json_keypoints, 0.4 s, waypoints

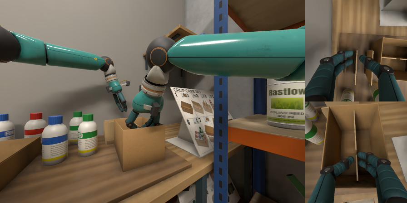R 480 202 103, 37 44 -82, 77 -64 1, 8, tips 0 -13 145, 12 12 147, -12 12 147. L 619 379 160, 30 -23 -93, -60 -80 1, 14, tips 0 16 145, 12 -15 147, -12 -15 147. Base. Head 23 0. Camera 183 35 197, 92 39 0, 39 -92 0
{"right": {"points": [435.9, 149.7, 201.0, 469.5, 211.2, 102.5, 491.3, 193.0, 102.7], "thumb": [0.0, -13.4, 145.4], "index": [11.5, 12.1, 146.8], "middle": [-11.5, 12.1, 146.8]}, "left": {"points": [583.0, 407.0, 271.4, 608.4, 365.2, 160.5, 629.1, 392.7, 160.2], "thumb": [0.0, 16.3, 145.2], "index": [11.5, -15.3, 146.9], "middle": [-11.5, -15.1, 146.7]}, "base": [0.0, 0.0, 0.000], "head": [0.397, 0.001]}

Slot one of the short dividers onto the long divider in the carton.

{"right": {"points": [435.9, 149.7, 201.0, 469.4, 211.2, 102.5, 491.2, 193.0, 102.7], "thumb": [0.0, -13.2, 145.2], "index": [11.5, 11.8, 146.4], "middle": [-11.5, 11.8, 146.4]}, "left": {"points": [581.4, 405.6, 207.3, 606.8, 363.7, 96.5, 627.6, 391.5, 96.2], "thumb": [0.0, 16.8, 145.2], "index": [11.5, -15.4, 146.9], "middle": [-11.5, -15.3, 146.7]}, "base": [-0.1, 0.0, 0.000]}
